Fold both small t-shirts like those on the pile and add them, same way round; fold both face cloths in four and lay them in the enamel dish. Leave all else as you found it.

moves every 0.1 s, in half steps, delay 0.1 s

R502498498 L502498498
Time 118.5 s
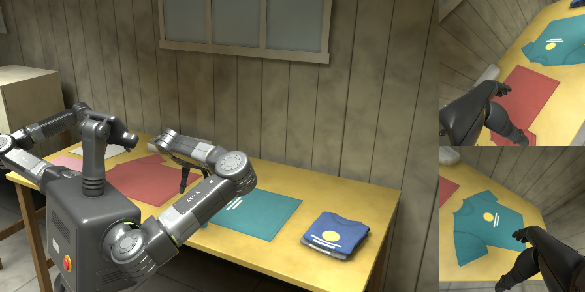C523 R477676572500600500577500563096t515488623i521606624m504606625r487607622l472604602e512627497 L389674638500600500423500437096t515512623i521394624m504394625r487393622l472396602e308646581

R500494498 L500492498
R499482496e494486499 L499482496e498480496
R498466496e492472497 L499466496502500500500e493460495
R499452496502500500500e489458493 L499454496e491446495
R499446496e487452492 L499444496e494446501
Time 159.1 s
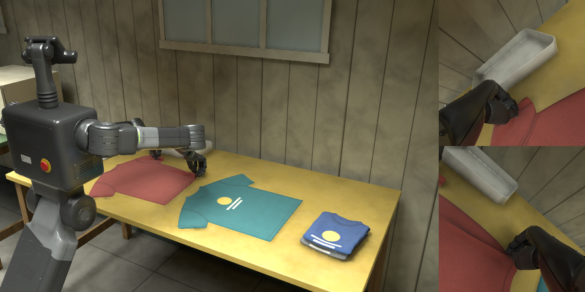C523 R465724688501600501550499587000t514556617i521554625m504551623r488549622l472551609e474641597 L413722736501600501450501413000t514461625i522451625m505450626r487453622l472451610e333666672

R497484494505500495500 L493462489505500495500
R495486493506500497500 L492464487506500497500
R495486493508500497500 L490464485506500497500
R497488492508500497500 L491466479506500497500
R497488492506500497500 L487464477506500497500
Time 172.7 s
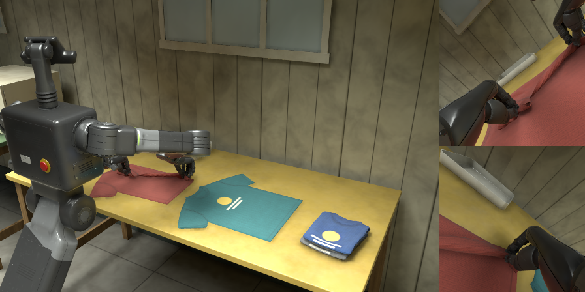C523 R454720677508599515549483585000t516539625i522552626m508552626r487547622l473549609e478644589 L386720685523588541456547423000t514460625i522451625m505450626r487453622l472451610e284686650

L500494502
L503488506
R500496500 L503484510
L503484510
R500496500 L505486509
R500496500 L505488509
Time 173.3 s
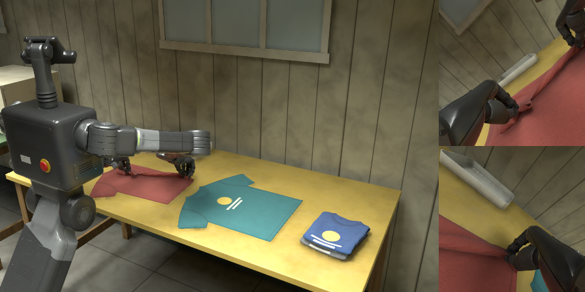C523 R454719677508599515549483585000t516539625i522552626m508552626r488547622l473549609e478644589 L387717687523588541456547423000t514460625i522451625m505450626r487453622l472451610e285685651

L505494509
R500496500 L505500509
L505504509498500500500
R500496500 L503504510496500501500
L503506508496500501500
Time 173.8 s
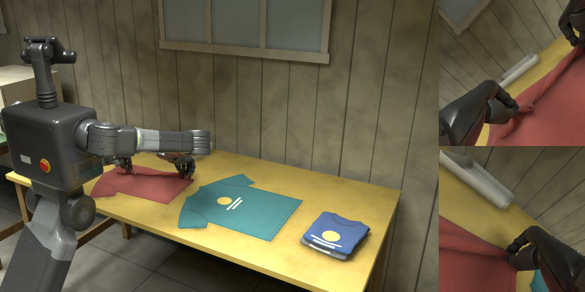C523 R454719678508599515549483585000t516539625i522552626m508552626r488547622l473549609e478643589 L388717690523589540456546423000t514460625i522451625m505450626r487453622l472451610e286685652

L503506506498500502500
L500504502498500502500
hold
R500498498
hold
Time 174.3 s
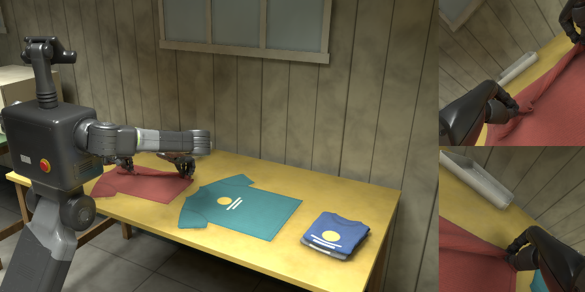C523 R454719678508599515549483585000t516539625i522552626m508552626r488547622l473549609e478643589 L389718691522590538455544422000t514460625i522451625m505450626r487453622l472451610e287685653

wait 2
Rt505544474i496474487r500501500l499500501 Lt507457474i496524487l500499500
Rt502528487i497488495m497498497r499510502l497509503 L500498498498500500500t504473486i498510495m499502497r499490502l497491502
R500496498498500500500t499491500i499517502m497520501r498528503l498522503 L500496498t502507499i500480503m499478501r498475502l498476503
Rt499464500i500537500m499536501r499541500l499539499 L500494500498500502500t501533500i500465501m499465501r498461500l500463500
Rt500457499i500538498m499533500r500530498l501531497 L500496500498500502500t501543501i499464499m501470500r500472499l503469497
R500498500t500468499i500525497m499518499r502515498 L500496500496500502500t500531499i499477497m501484498r502486498l503483497
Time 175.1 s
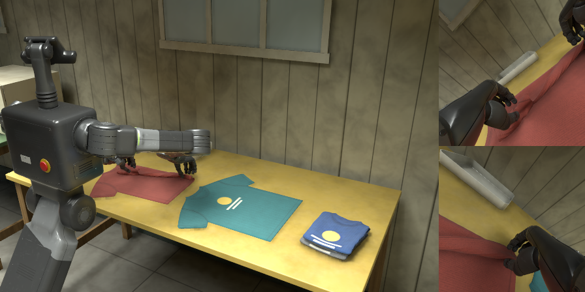C523 R454719678508599514549484585042t515521626i521577628m505578627r486580624l469580612e478643589 L389718691521591537455542421036t515476625i522426628m503424628r485422624l470421612e287685653

R500498500498500500500t500489498m499510498r501508498l502509497 L500496498496500502500t500512499m500492498r502493498l502492498
L500494498496500502500t500502500m500495499
R498496498498500502500t500501500m500503499r500504499 L500496498496500502500
L500494500496500502500t500499500
R500496498498500500500 L500496500496500502500e502492512
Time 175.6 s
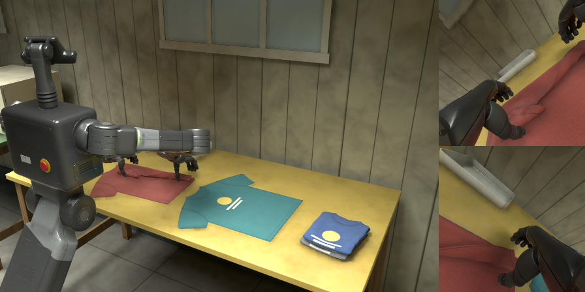C523 R454719678507599513550486586076t515501624i521593625m504592625r487593621l472594608e478642589 L389718691519592533454538420071t515496625i521411625m504411625r487410621l472408608e288684655

R500496500498500500500 L500494500496500502500
R500496500 L500496498494500503500
R500496500498500502500 L500494498
R500496498 L500494498496500502500
R500496498498500500500 L500494500496500502500
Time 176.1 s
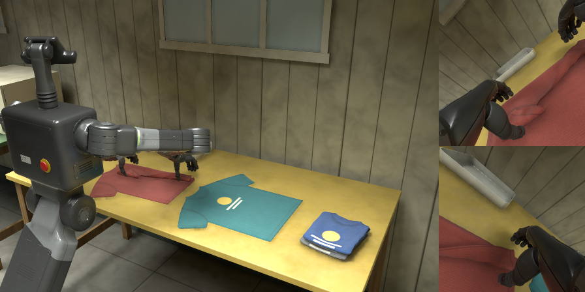C523 R455718678506599511550488586076t515501624i521593625m504592625r487593621l472594608e478642590 L389717691517594530453534419070t515496624i521411625m504411625r487410621l472408608e289683657

R500496498498500500500 L500494500494500503500
hold
R498496498498500502500 L500496498496500502500
L500496498496500502500
R500496498498500500500 L500494498496500502500
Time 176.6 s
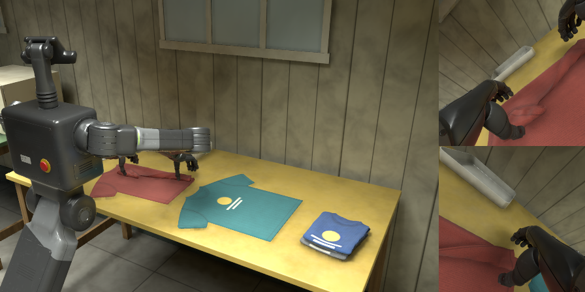C523 R454718678505599509550489586076t515501624i521593625m504592625r487593621l472594608e478641590 L389716691515595526452530417070t515496624i521411625m504411625r487410621l472408608e290682658

R500498498498500500500 L500496498496500501500
L500496498496500501500
L498496500
R500496498498500500500 L498494500498500502500
hold
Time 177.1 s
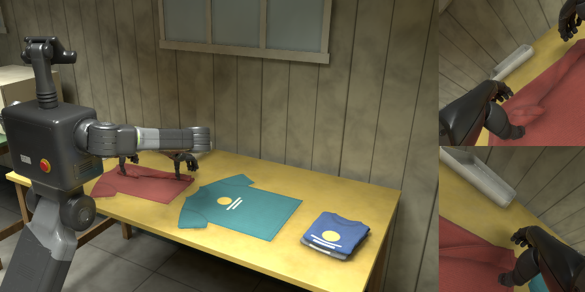C523 R454718678505600508550491586076t515501624i521593625m504592625r487593621l472594608e478641590 L389716691514596523452527416070t515496624i521411625m504411625r487410621l472408608e290681659

hold
L500498498
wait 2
R500502500495500505500 L496504502487500508500
R500506500489500507500e496488513 L495508507475500513500
R500506500487500508500 L495508509472500516500
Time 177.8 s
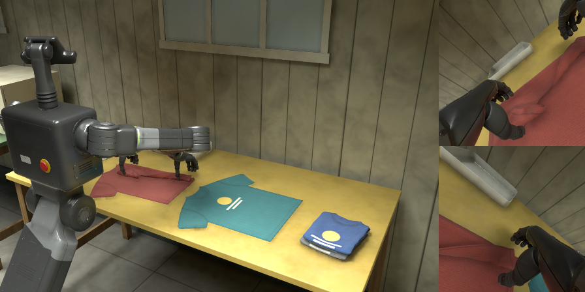C523 R454719678502600503550496587076t515501624i521593625m504592625r487593621l472594608e478640592 L388717692509599515451517415070t515496624i521411625m504411625r487410621l472408608e292680661

R500506500487500508500 L495508507474500515500
R498506496489500507500 L497506504477500513500
R498504496491500505500 L496504502481500510500
R497502494492500503500 L496504501485500508500
R497502494494500503500 L496504501489500507500
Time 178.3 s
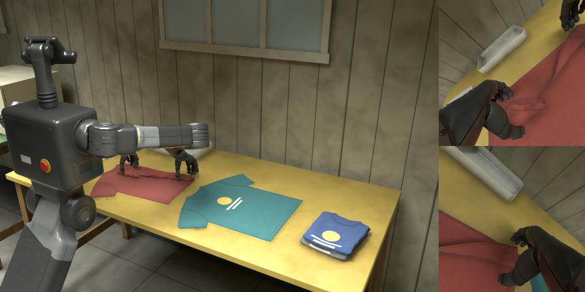C523 R454721677497600494550507586076t515501624i521593625m504592625r487593621l472594608e476638594 L387719692498600495450495413070t515496624i521411625m504411625r487410621l472408608e296678664

R497502494 L496502499
R497502492 L496502497498500502500
R495500489 L495502491498500500500
R492498487 L494500487
R492498487 L492498485
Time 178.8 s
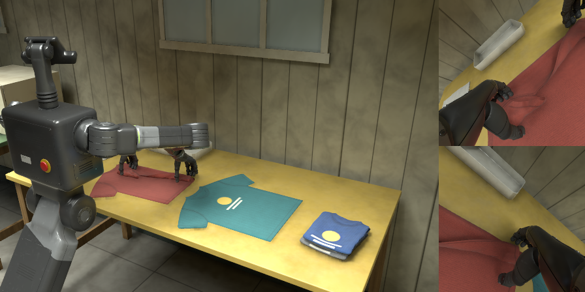C523 R453721675496600493550508586076t515501624i521593625m504592625r487593621l472594608e477638593 L386720691496600492450491414070t515496624i521411625m504411625r487410621l472408608e296678664

R495498489 L490498485
R495496491 L490498483e488496500
R495492491 L490498481
R495490491 L489498479
R495490491 L487498477
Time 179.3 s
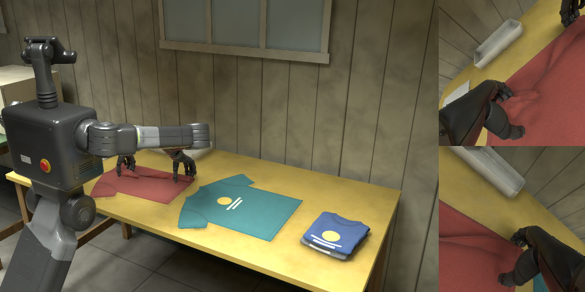C523 R452720673496600493550508586076t515501624i521593625m504592625r487593621l472594608e478638592 L383720687496600492450491414070t515496624i521411625m504411625r487410621l472408608e294678664

R495490491 L487498477
R495492489 L487496477
R495494489 L487498477
R494494487 L487498477
R490496485 L489498479
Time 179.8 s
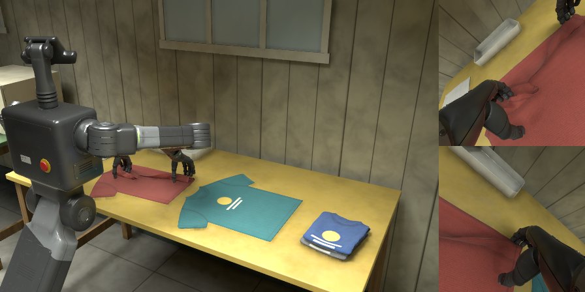C523 R450719670496600493550508586076t515501624i521593625m504592625r487593621l472594608e479637591 L380720682496600492450491414070t515496624i521411625m504411625r487410621l472408608e290678662

R490498483 L490498481
R490500483 L490498481
R490498481 L490498483
R489498479 L492498483
R489498479 L492498483
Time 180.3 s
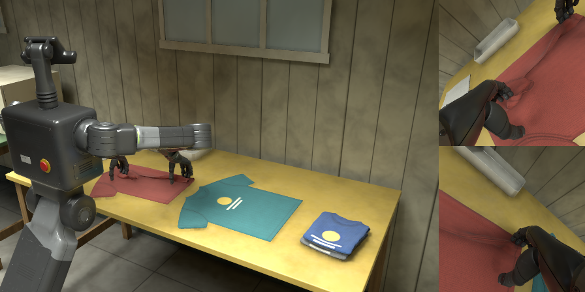C523 R448719666496600493550508586076t515501624i521593625m504592625r487593621l472594608e480637589 L377720677496600492450491414070t515496624i521411625m504411625r487410621l472408608e288679660

R489498479 L490498481
R487498479 L490500481
R487498477 L490500481
R487500477 L490500481
R487500477 L487498479
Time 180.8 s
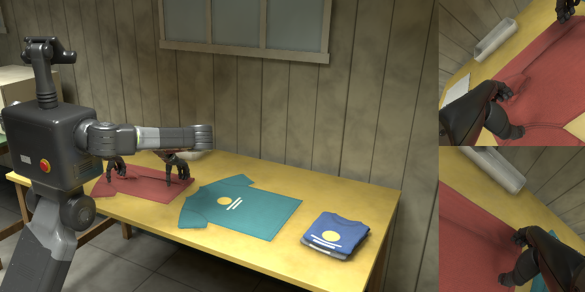C523 R445719661496600493550508586076t515501624i521593625m504592625r487593621l472594608e481638586 L375720673496600492450491414070t515496624i521411625m504411625r487410621l472408608e286679659

R487500477 L487498479
R487500475 L489498479
R487500475 L489500479
R489500477 L489500479
R487498479 L490496481e490496499
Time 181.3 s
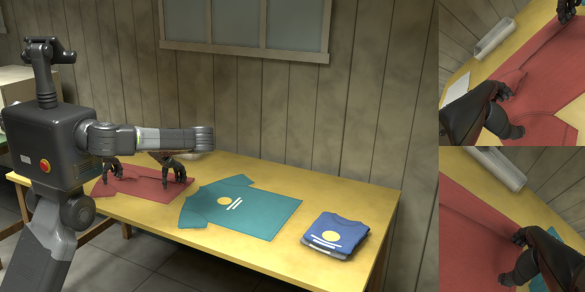C523 R442719656496600493550508586076t515501624i521593625m504592625r487593621l472594608e482639584 L372720668496600492450491414070t515496624i521411625m504411625r487410621l472408608e283680657

R487496479 L490494481
R487494479 L490492483
R489492477 L490490481
R489490479 L490488483
R489488479 L490486483
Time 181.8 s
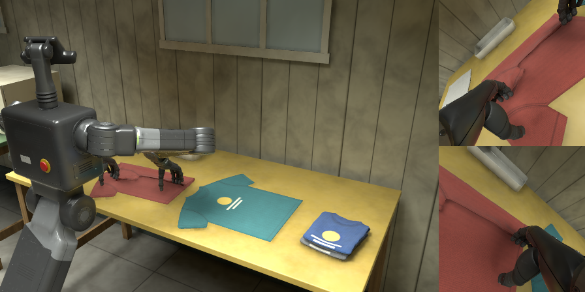C523 R439718650496600493550508586076t515501624i521593625m504592625r487593621l472594608e483639582 L370718664496600492450491414070t515496624i521411625m504411625r487410621l472408608e281679656

R490486481 L492486483
R492490487 L495490489
hold
hold
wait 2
B499500500
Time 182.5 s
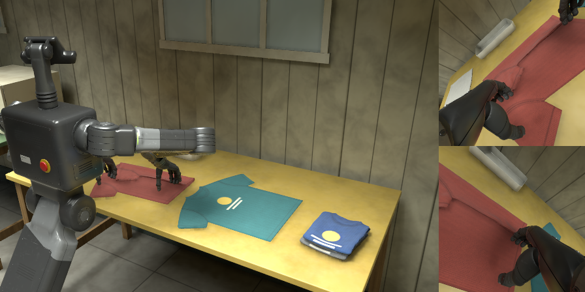C523 R437716648496600493550508586076t515501624i521593625m504592625r487593621l472594608e483638581 L368717661496600492450491414070t515496624i521411625m504411625r487410621l472408608e280679656

B490500500
B476500500
R495496493500500500500 B465500499
B462500499
B468500499
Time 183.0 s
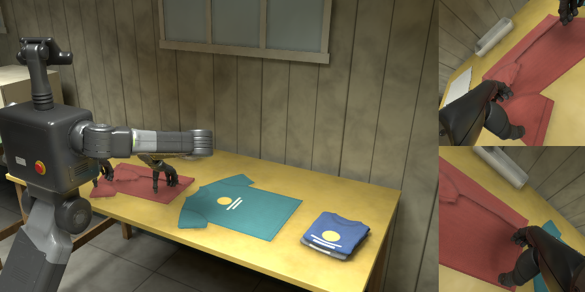C523 R432716638496600492550509586076t515501624i521593625m504592625r487593621l472594608e477638569 L363717652496600492450491414070t515496624i521411625m504411625r487410621l472408608e274679645

B483500500
hold
hold
R505502507
hold
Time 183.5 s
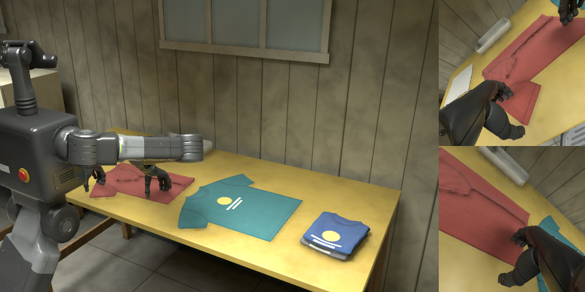C523 R429717634496600492550509586076t515501624i521593625m504592625r487593621l472594608e475638566 L360717647496600492450491414070t515496624i521411625m504411625r487410621l472408608e272679641

hold
hold
hold
hold
R510494499t500502500i500497500m500498500r500498500l501499501 L502500502t500498500i500503500m500502500r500502500l500504501
